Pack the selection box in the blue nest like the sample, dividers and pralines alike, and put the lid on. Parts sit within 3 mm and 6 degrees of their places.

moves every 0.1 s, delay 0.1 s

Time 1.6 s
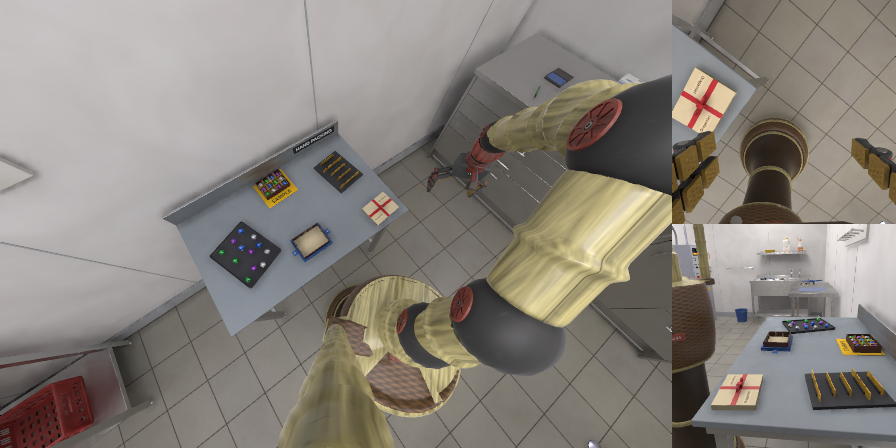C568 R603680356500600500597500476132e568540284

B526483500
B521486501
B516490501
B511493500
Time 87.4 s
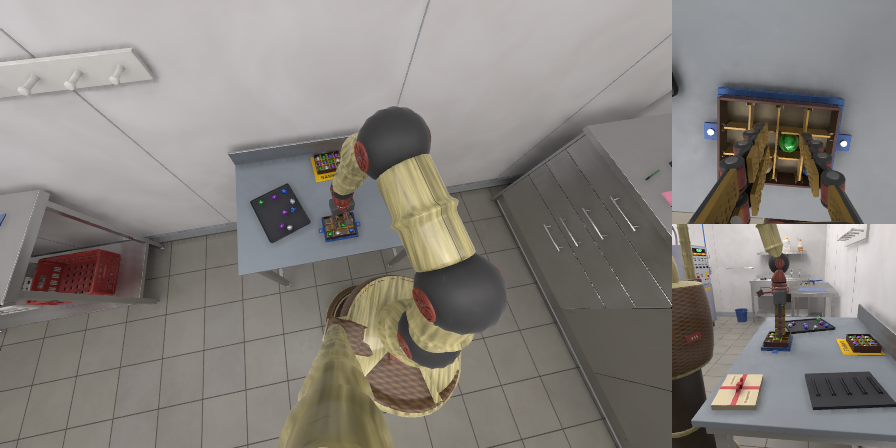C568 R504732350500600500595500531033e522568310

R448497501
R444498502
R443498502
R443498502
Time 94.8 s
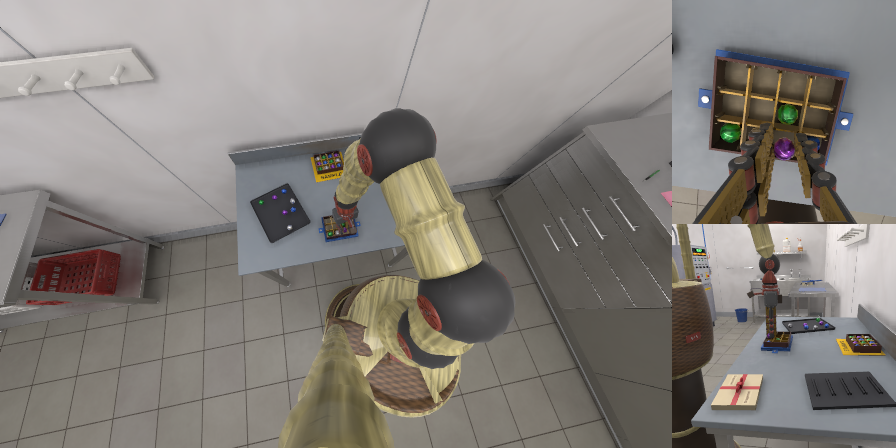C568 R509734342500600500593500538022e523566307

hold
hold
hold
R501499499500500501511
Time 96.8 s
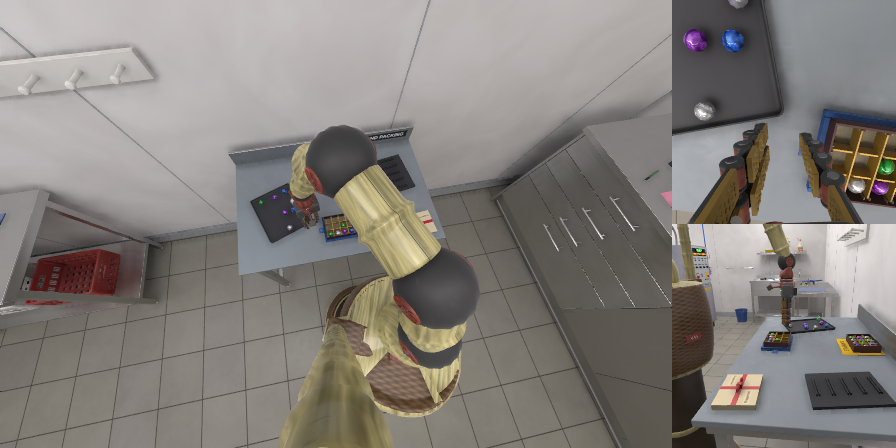C568 R469731348501600500592499538033e503571305

R451500506
R461501505
R476504503
R489506501
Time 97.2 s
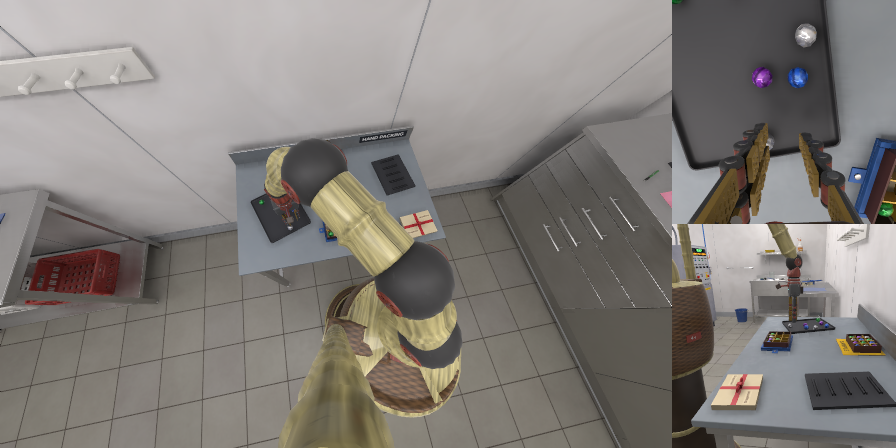C568 R450732351501600499592500538033e493578305

R498504500
hold
R501499499
hold
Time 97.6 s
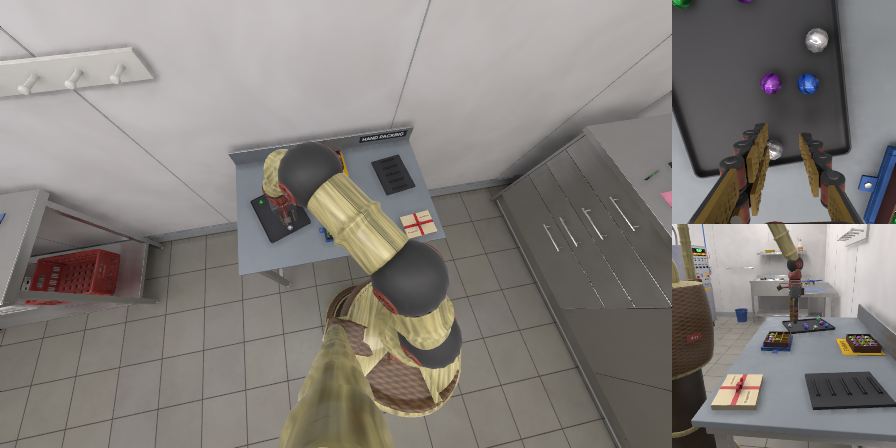C568 R448734352500600500593500538033e491580305

hold
hold
R499498494
R497497489
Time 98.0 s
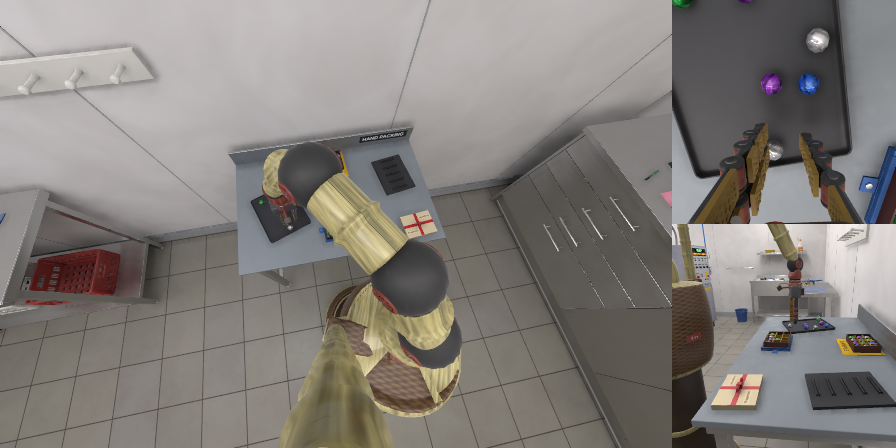C568 R448734352500600500593500538033e491580305

R496497487
R496498488
hold
hold
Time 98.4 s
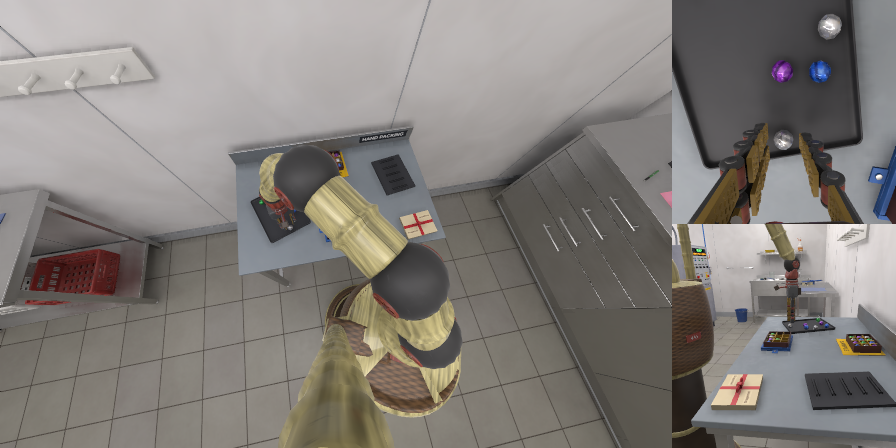C568 R446734347500600500592500538033e490580303

hold
R501498499
R501499498
R501505498
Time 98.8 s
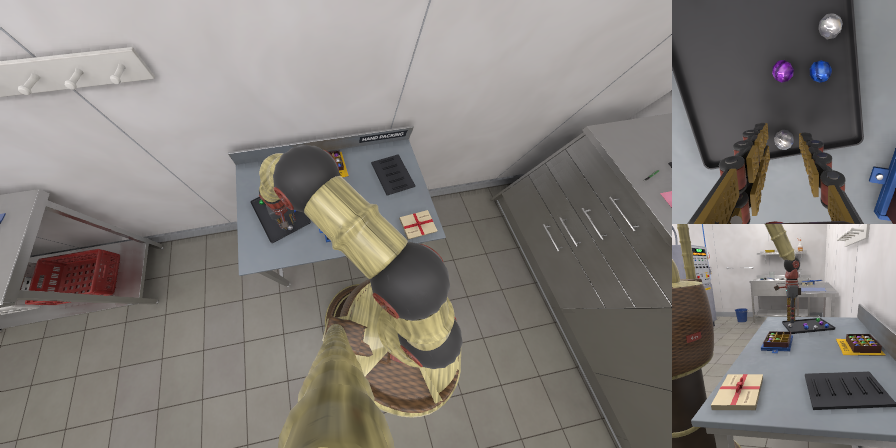C568 R446734347500600500593500538033e490580303

R501512498
R501515499
R501512499501500500500
R501505499
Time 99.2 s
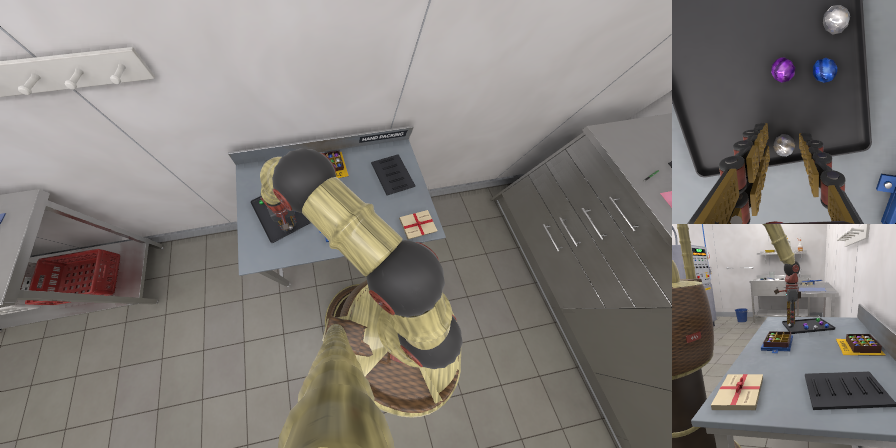C568 R446740347500600500593500538033e488584305

hold
hold
hold
R500498499500500500487
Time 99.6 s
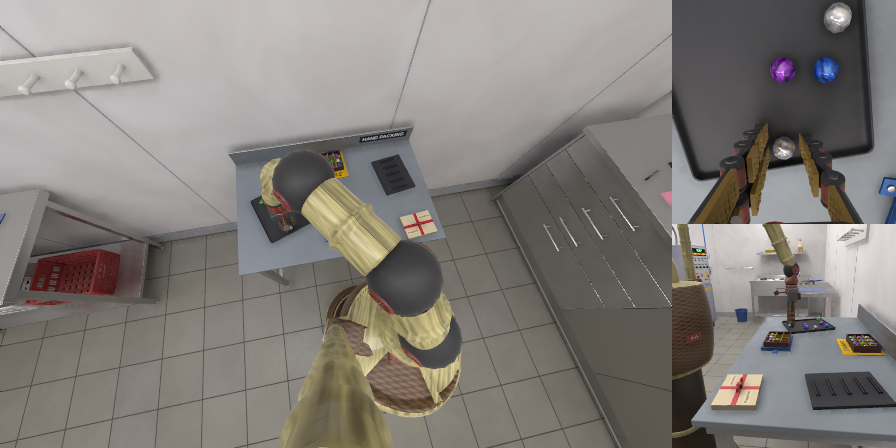C568 R446740347500600500592500538033e488584305

hold
hold
hold
hold
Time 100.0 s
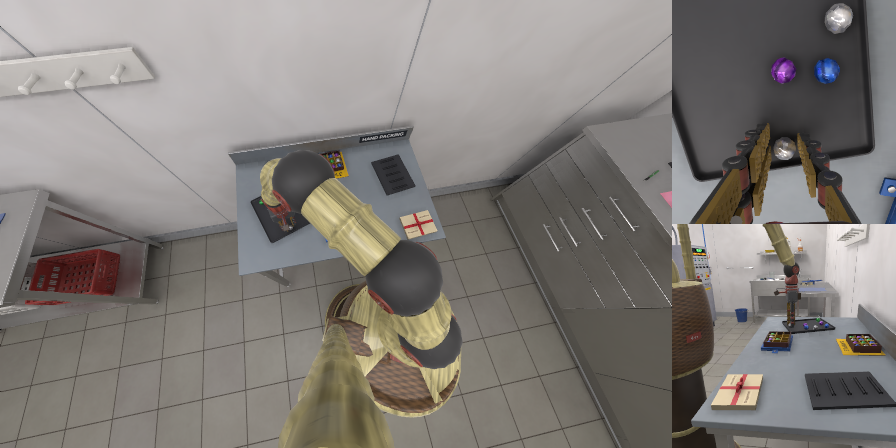C568 R446740347500600500592500538026e488584305

hold
R501497499
R501490499500500500497
R503481499
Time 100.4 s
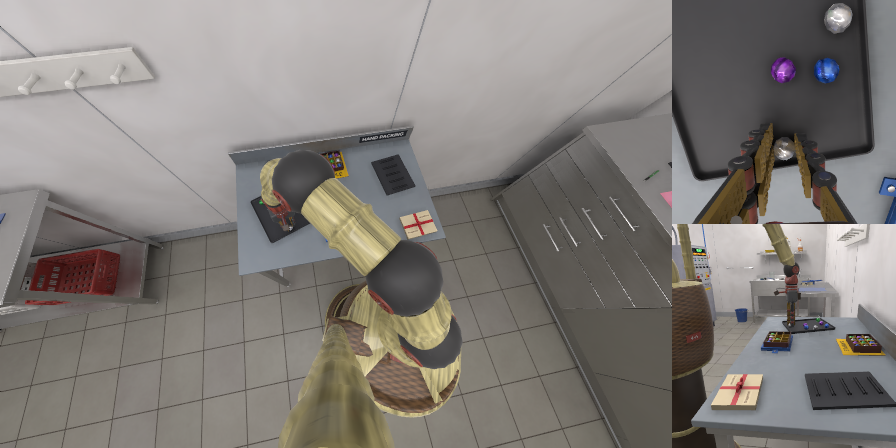C568 R446740347500600500592500538023e488584305

R513473499
R527472500
R543480501
R555490502
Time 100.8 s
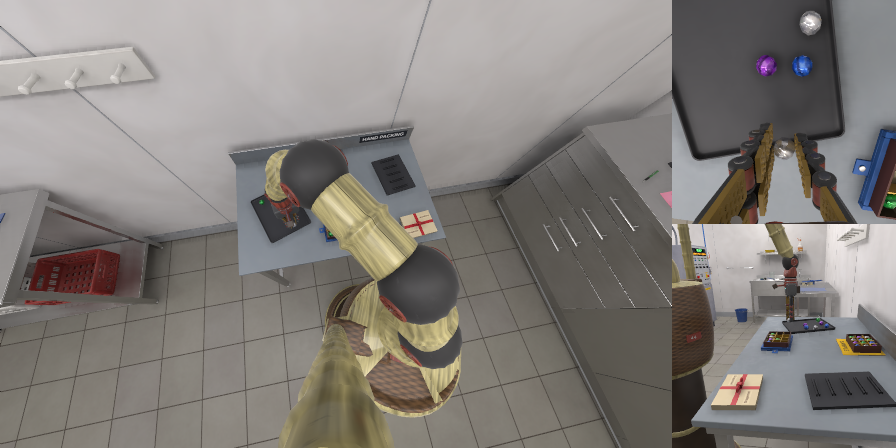C568 R454730348500600501592500538022e494576303

R561497503
R561499503
R560499502
R560498502
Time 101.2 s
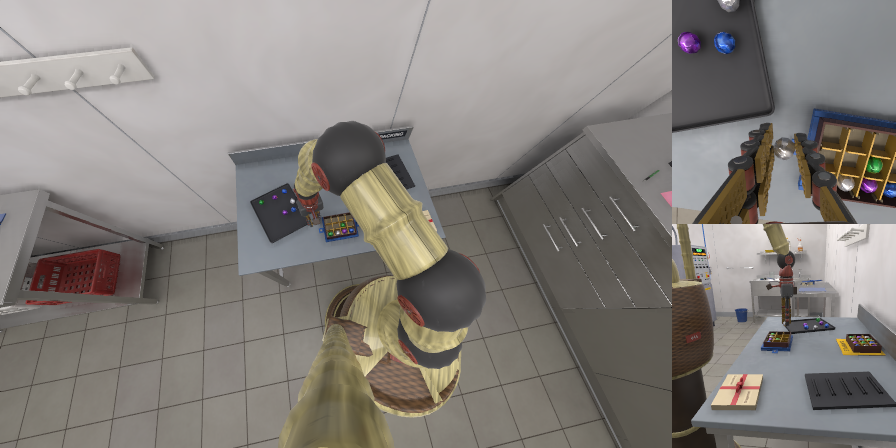C568 R478729349499600500593501538022e506570305

R560498502
R559499502
R553500502
R545501502
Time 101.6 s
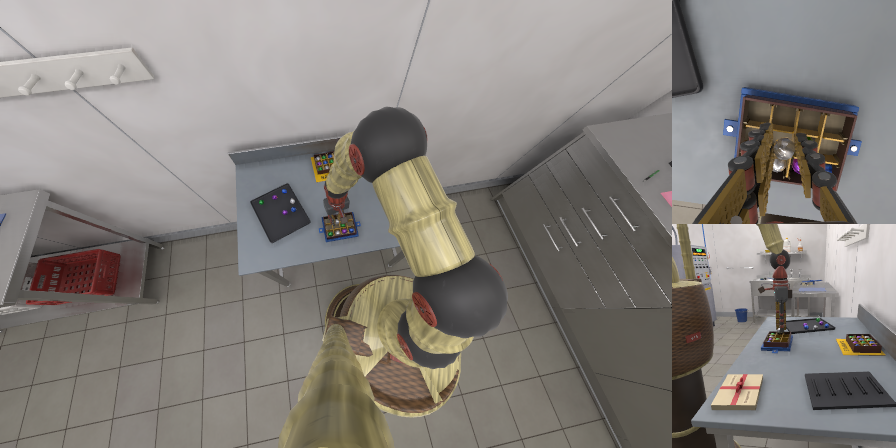C568 R503729350499600500593501538022e520566308

R533505501500500499500
R521507500
R510508499
R503507499
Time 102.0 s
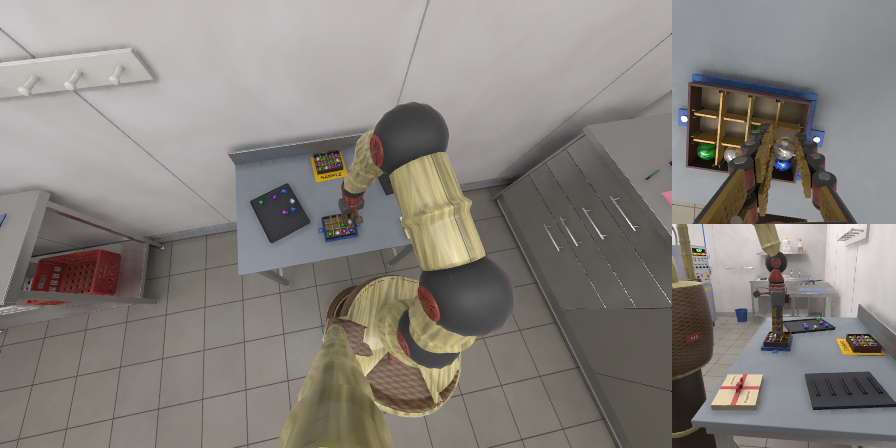C568 R515732351500600500593500538022e527567311

hold
hold
R501498499
hold
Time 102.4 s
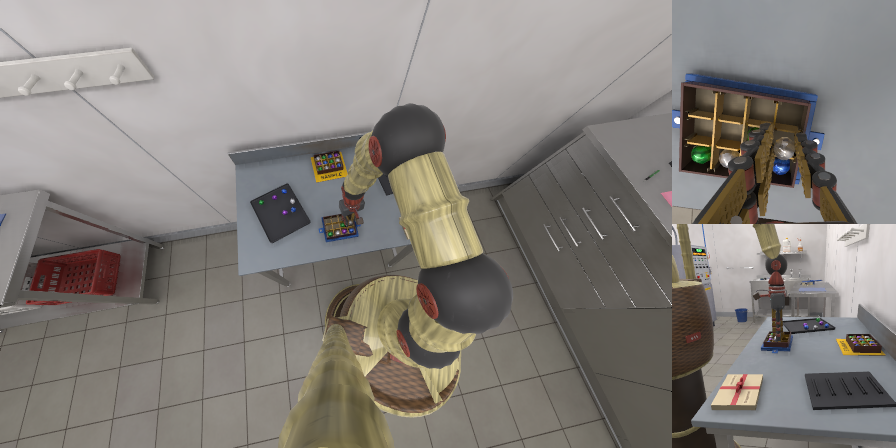C568 R516734351500600500592500538022e528568312

R501499499500500500511
hold
hold
R500498499
hold
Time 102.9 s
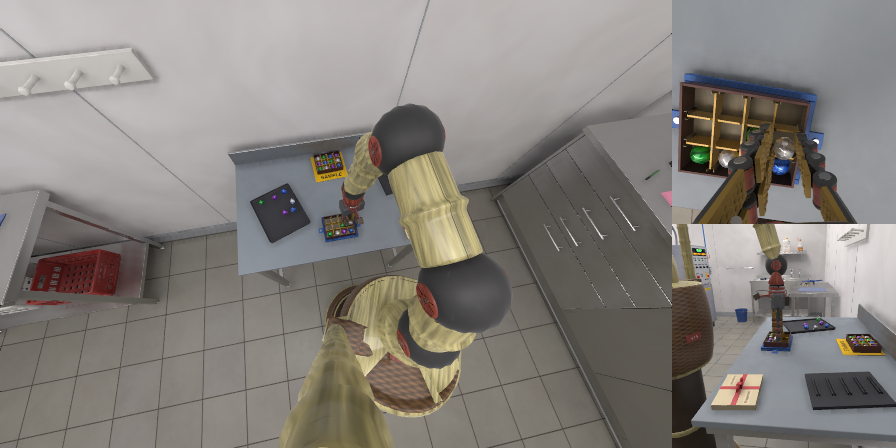C568 R516734351500600500592500538025e528569312

hold
R500497499
R496493501
R490490504
